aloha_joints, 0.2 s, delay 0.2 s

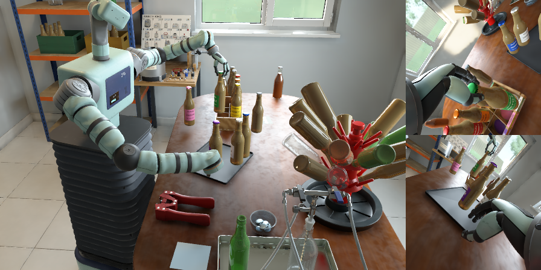R joints 60 32 -56 62 135 -74 -45, 508 -41 97, -20 24 -95, 4 97 23, 30, tips 12 18 104, 20 61 105, 5 61 106. L joints -13 75 40 106 112 -92 23, 378 531 307, 0 0 -100, -99 13 0, 20, tips 13 -23 104, 20 -54 105, 5 -57 106. Torso joints 266. Base. Camera 845 -1116 899, -28 82 -49, 95 32 0
[-0.227, 1.303, 0.705, 1.842, 1.956, -1.614, 0.400, 0.25, 0.013, -0.023, 0.104, 0.020, -0.054, 0.105, 0.005, -0.057, 0.106, 1.043, 0.550, -0.983, 1.076, 2.359, -1.293, -0.778, 0.37, 0.012, 0.018, 0.104, 0.020, 0.061, 0.105, 0.005, 0.061, 0.106, 0.266, 0.000, 0.000, 0.000]

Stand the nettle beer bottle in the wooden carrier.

[0.156, 1.381, 0.335, 1.603, 2.063, -1.596, 0.155, 0.06, 0.014, -0.043, 0.097, 0.018, -0.045, 0.102, 0.004, -0.045, 0.101, 1.041, 0.555, -0.983, 1.086, 2.358, -1.290, -0.775, 0.38, 0.012, 0.018, 0.104, 0.020, 0.060, 0.105, 0.005, 0.060, 0.105, 0.266, 0.000, 0.000, 0.000]
